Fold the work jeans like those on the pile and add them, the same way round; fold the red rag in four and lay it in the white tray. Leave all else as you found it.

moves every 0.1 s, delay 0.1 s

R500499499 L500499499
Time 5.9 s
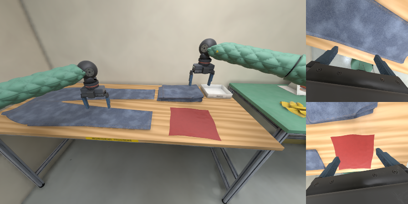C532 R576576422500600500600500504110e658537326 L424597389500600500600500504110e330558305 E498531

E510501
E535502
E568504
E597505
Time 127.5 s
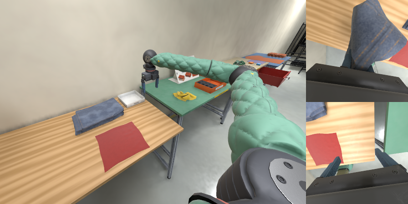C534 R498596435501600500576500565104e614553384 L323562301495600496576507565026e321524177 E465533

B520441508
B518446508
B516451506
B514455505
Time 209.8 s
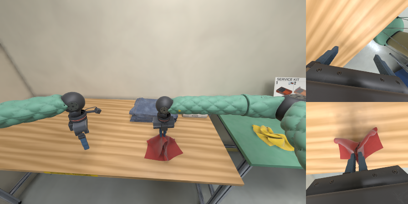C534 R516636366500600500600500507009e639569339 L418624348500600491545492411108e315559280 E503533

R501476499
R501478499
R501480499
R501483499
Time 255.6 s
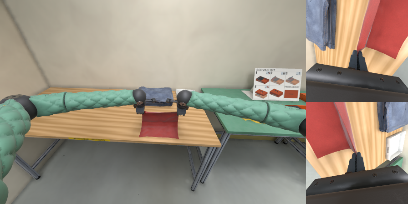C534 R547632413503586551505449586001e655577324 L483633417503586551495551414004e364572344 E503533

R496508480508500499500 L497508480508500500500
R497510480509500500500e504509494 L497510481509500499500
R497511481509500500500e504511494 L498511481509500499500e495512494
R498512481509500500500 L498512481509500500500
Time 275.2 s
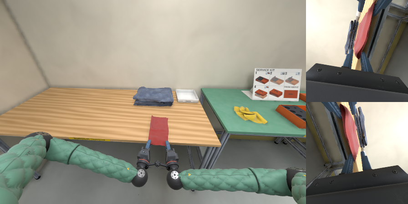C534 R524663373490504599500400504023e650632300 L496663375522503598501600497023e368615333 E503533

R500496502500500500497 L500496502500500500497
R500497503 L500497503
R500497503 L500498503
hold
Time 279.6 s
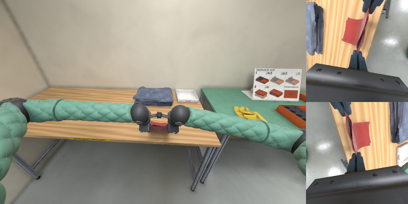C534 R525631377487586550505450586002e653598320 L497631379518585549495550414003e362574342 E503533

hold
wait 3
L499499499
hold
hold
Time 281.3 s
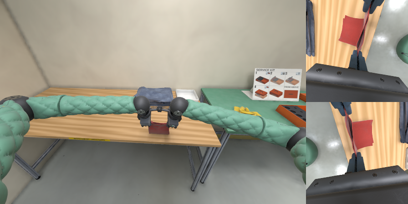C534 R525632383486593535506466594002e651597322 L497632385517593533494534406003e364572343 E503533

R502502517483500501500 L502502518484500501500e516498511
R502502517483499501500 L502501518483500501500
R502503517483499501500 L502503518483500501500
R501504516483500501500 L502505518483500501500
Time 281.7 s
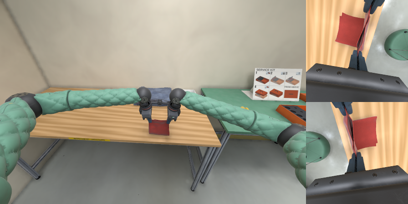C534 R526633390485598511506490599002e646596326 L498633393516598510494511401003e369571347 E503533

R501507516484500501500 L502507517484500501500
R501508516484500501500 L502508516483500500500
R502510516484500500500 L501509516483500501500
R501510515484500500500 L502510516484500501500
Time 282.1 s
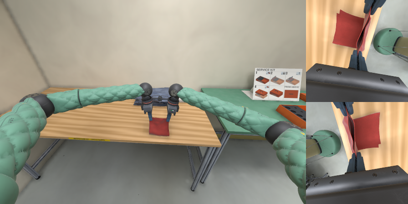C534 R527637397483598488506513599002e639597331 L499637400515598486494487401003e376574351 E503533

R502511515483500501500e474504516 L502512517484500501500
R502512515483500501500 L502513516484499501500e534513514
R502513515484500501500 L502513516483499501500
R501514514484500501500 L502514516483500502500
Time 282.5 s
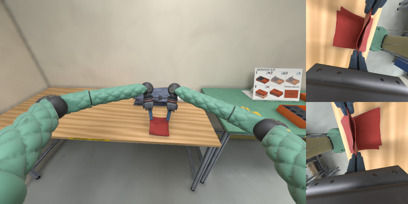C534 R527642404482592464505537593002e631598336 L499642407514592463495464407003e386578355 E503533

R501516513484500501500e466508516 L501517515483500502500
R501518513483500500500e464499519 L501518514484500501500
R501519512484500500500e464494520 L501519512485500501500
R500518510486500501500e465493519 L501518510486500501500
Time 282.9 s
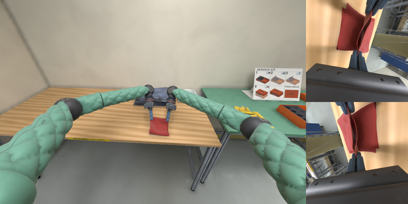C534 R528650410481580444505558581002e620600341 L500649413513581442495442418003e399584358 E503533

R500517507487500501500e466494516 L501518507487500501500
R501514506490500500500e467494515 L500515505489500501500
R500512504492500500500e469497513 L500512503492500501500
R500509502494500500500 L500509501494500500500
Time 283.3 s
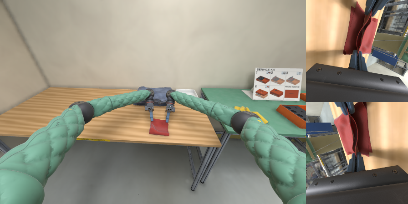C534 R528657413480569431504571570002e611596346 L500657417512569429496428430003e412591360 E503533

R500505500 L500505501496500500500
R500501500499500500500
hold
hold
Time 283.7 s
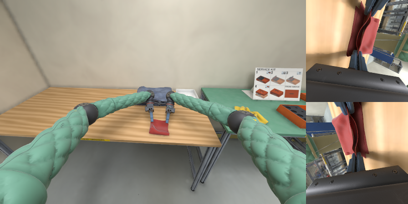C534 R528659414480566428504574567002e607596348 L500659417511566425496425434003e417593361 E503533

hold
R500499499500500500510 L499499499500500500510
R500498499500500500514 L500498499500501500514
L500498499
hold
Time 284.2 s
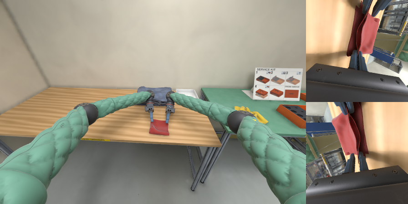C534 R528659414480566428504574567016e607596348 L500659418511566425496425434011e417593361 E503533

L499498499501500500500
R500497499
R500495501 L499495501501500500500
R500493504501500499500 L500493504501500500500
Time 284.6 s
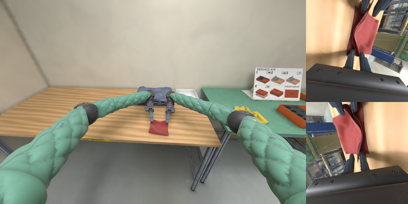C534 R528659414480566428504574567016e607596348 L500659418511566426496426433017e416593361 E503533

R500491506502500499500 L500491506502500500500
R500490507502500500500 L500490507502500500500
R500491506502500500500 L500490506502500500500
R500492505502500500507 L500491505502500500509
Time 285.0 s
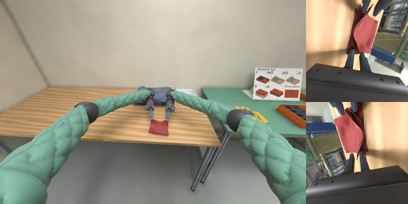C534 R528656417480567429504573568016e606594349 L500656420511568427496427432017e417591361 E503533

R500492503502500499500 L499493502502500500500
R500492501503500497514 L497492500503500500517
R500490501505500494500 L494490499505500500500e500493501
R499486501506500493506 L491486499507500500508
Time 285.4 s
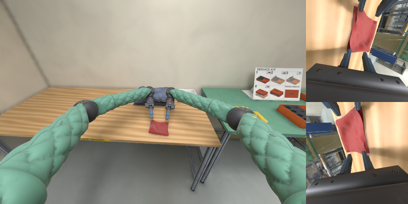C534 R528653418481570431505571570030e606592349 L500653422511570429496429430034e417589362 E503533

R499483501508501491500 L487482499508501500500
R499484501509501489507 L485481499509501500509
R499486502510503488500e494481506 L482480499511500500500
R498490501509506489507 L479479499512499501508
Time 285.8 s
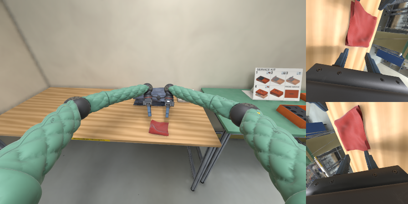C534 R528648419490579439515562577043e608586350 L495648422510577437495437422051e407584361 E503533

R497494498509511490500 L474478498511498503500
R495496495508515491507 L472478495509496504508e475484494
R496496493508516492500 L470480493509495505500e473484492
R496496491508516492506 L468480491509495505509e471484490
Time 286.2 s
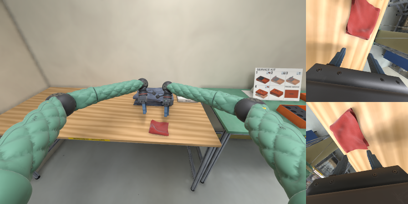C534 R527646419495587450534548581057e612580350 L486639421509586450500450413067e393576357 E503533

R495497489508516492500 L466481490509496505500
R494497488507516492507 L465481489509496505508
R495498488507517493500 L465483488509496505500
R495499487508517493507 L464483486509495505508
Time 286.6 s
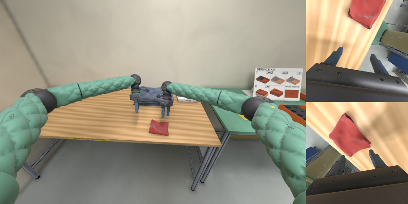C534 R525644416496592461557534575070e618577348 L472632418505593463508462408084e377568351 E503533

R495499487508517492500e502495499 L464484486509495505500e470489483
R495498488508516492506e500494501 L464485486509495505508e473488481
R494499489507517494500e500497500 L466487486508495504500
R493501489506518496507 L467489486508494503509
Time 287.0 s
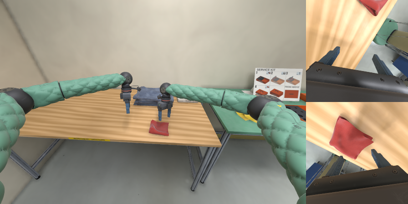C534 R523645411498596473577519562083e622574347 L457626413501597476517476404100e362563342 E503533

R493501490506518498500 L469489486508494502500
R493503489506518498500 L468490484508493501500
R494504489506519497500 L468490483508493500500
R493505489506519497500 L469490482508493500500
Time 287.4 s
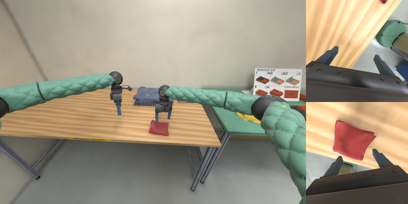C534 R520646407497598482591510541090e625574345 L443623407500599487526488404109e348561330 E503533

R493506489506518498500e498502501 L469491482508493500500
R493507489506517498500e497503501 L470491481508493500500e474498472
R493506490506516498500 L472492482507493500500e478499472
R494506491505514498500 L477493484506494500500e483499477
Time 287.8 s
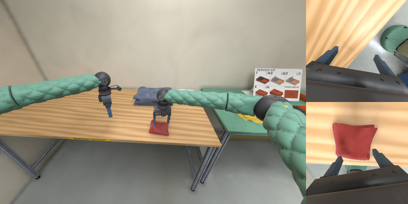C534 R517649403498600491599504516090e627574345 L430620401501600499536499407109e335559316 E503533

R496506493504512498500 L480496487505495500500e486502480
R496505494503510499500 L483496489504496500500e489500484
R497502495503508499500 L488497491503497500500e493501489
R498501496502505499500 L492497493
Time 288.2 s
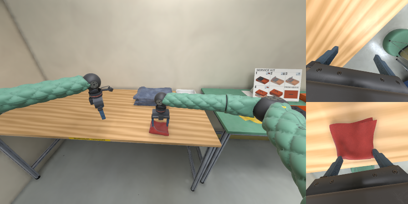C534 R515652401499600498600501499090e626575345 L421618396501600507543506410109e328559306 E503533

L497498496501499500500
L499498498
R501499499
hold
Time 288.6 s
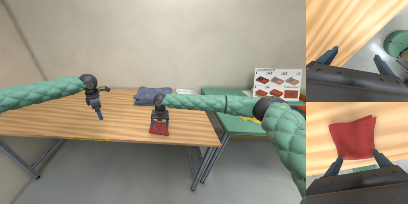C534 R514652400500600499600500494090e626575346 L419617394501600509545508411109e326558303 E503533

hold
hold
R501498498
R502498498 L502497498
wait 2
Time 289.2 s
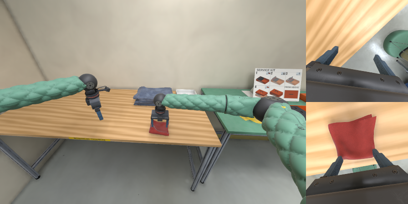C534 R514652400500600499600500494090e627575345 L419617394501600509545508411109e326558303 E503533

hold
R500502500500502500500
R500506500501503500500
R501510500501504500500
R501512500500504500500
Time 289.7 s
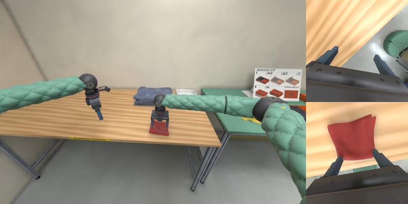C534 R514654400500600500600500492090e626576345 L419617394501600509545508411109e326558303 E503533

R501513501500505501500
R500513501500505501500
R501511501501504500500
R500508500501503500500e492505503
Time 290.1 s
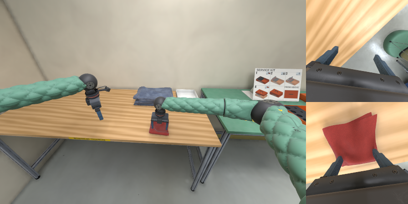C534 R514659401500600500599500486090e626579345 L419617394501600509545508411109e326558303 E503533

R501505500
R501503499
R501503499
R501503499
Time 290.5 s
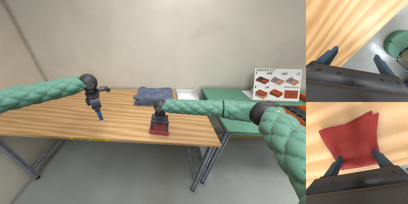C534 R514663401500600500599500483090e625580345 L419618394501600509545508411109e326558303 E503533

R501503499
R501502499
R501502497
R501502493500499500500
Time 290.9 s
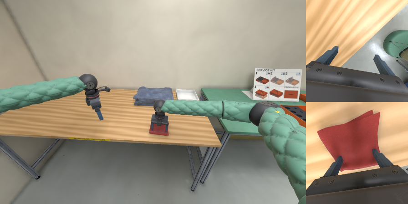C534 R514664401500600500599500483090e625581345 L419617394501600509545508411109e326558303 E503533

R500501489
R500501485500498500500
R500501483500497500500
R500501482
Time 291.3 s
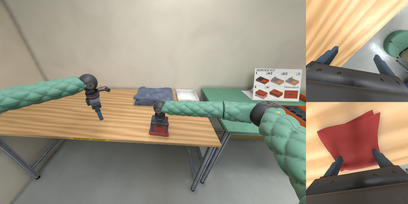C534 R514664398500600501599500485090e626581345 L419618394501600509545508411109e326558303 E503533

R500501482499497501500 L501498499
R500501481499497501500e501503499
R500501481499497500500e499503500
R500501482500497500500e501503499
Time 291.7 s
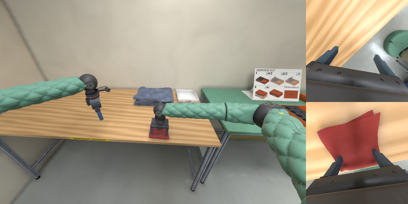C534 R514664392500600501599500489090e628581344 L419617394501600509545508411109e326558303 E503533

R500501483500497501500e500504499
R500501483500497501500
R500501486
R500502490499498500500
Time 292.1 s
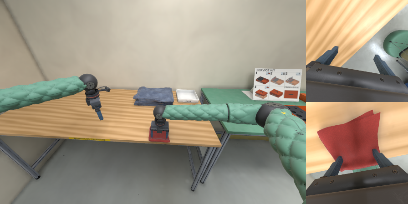C534 R513664385500600501600500493090e630581343 L419617394501600509545508411109e326558303 E503533

R501502494
hold
hold
hold
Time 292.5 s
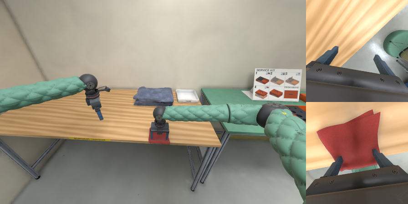C534 R513664383500600500600500494090e630581343 L419618394501600509545508411109e326558303 E503533

R500501495
R500501492
R500501490
R500500491500500500497
R500495493
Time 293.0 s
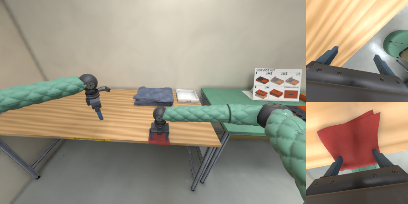C534 R513664381500600500600500494090e630581342 L419617394501600509545508411109e326558303 E503533

R501488496500500501495
R501479498
R501475499
R500479499502498499500e497488504
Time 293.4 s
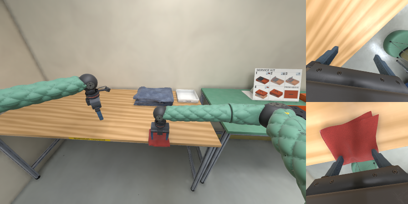C534 R513659380500600500600500494085e632579342 L419617394501600509545508411109e326558303 E503533

R501486499504495498495
R501491498507491497500
R502493497509488497500
R502494493511486497500
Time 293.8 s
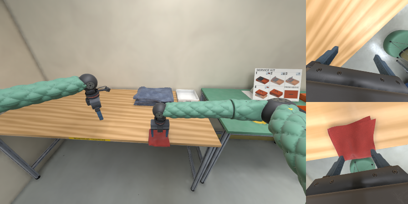C534 R513653380502600506600498501080e632575343 L419617394501600509545508411109e326558303 E503533

R502494491512486496495
R502494489513485496500
R502495488513485496500
R502496487512485496500e501494500
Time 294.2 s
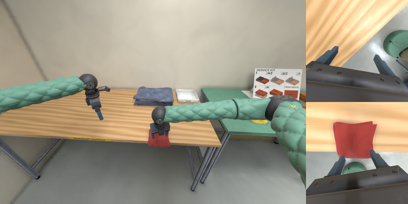C534 R513652377504597523598491520075e633571342 L419617394501600509545508411109e326558303 E503533

R501497488512485496495e499493501
R501497489512486495500e498493502
R501498489512487493500e494496504
R501499489513488491500e490495507
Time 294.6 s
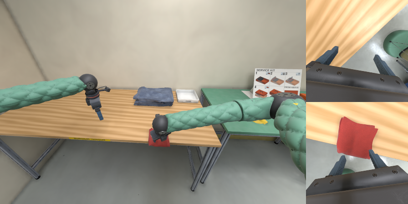C534 R514651372503591540590480538070e634568342 L419618394501600509545508411109e326559303 E503533

R501500489513488490495
R502500489513489489500
R501500489513489489500
R501502489513489489500
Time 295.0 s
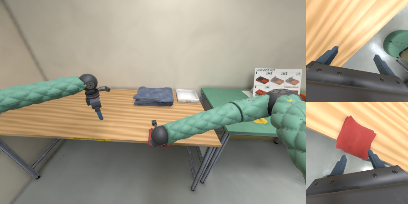C534 R514651368507580559577458548065e628565346 L419617394501600509545508411109e326558303 E503533

R500503489513489490495e480497510
R500504490513489489500
R499503491513490490500
R499503492513489489500
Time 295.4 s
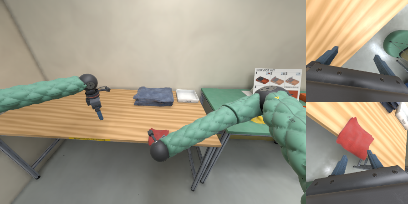C534 R514652365508569572564441549060e622564349 L419617394501600509545508411109e326558303 E503533

R499504493513489489495
R499504494513491488500e472497512
R499505494513493488500e468501512
R498505496513494487500e464502512
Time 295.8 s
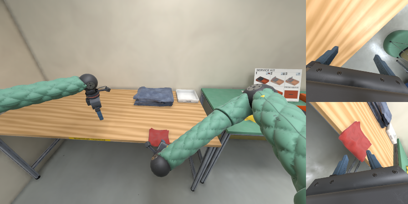C534 R513654362506553585546423545055e612563353 L419617394501600509545508411109e326558303 E503533

R499507496514495487500e466507511
R498507497514496487500e475521506
R498509496514496486500e486535501
R500509497513496487500e495536498
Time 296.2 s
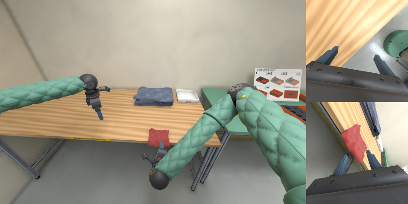C534 R512657361507535594527409532055e600567357 L420617394501600509545508411109e327558303 E503533

R500509498512496489500e495529498
R499508499511497491500e501531495
R499506500509498492500e522547484
R501506501508499494500e534555477
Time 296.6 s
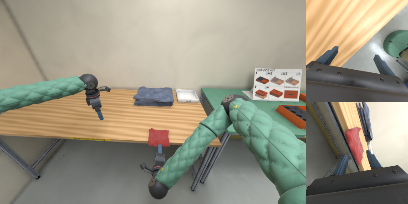C534 R512661360506517598510402516055e598580356 L420618394501600509545508411109e326558303 E503533

R503505502508500495500e530546479
R502503503507499496500e516528486
R501502502505499497500e508517491
R500500501
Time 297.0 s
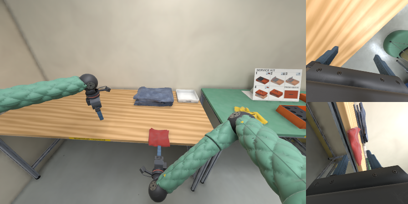C534 R512664362507506600502400506055e608598348 L419617394501600509545508411109e326558303 E503533

hold
hold
R501499499
hold
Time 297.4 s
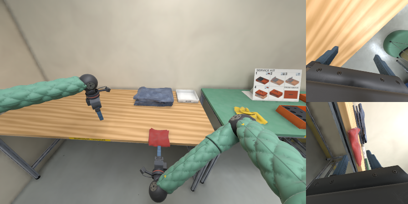C534 R512665362506504600500400504055e610600348 L419618394501600509545508411109e326559303 E503533

hold
hold
R500499499
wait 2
R501499499
hold
R501499501e502503498
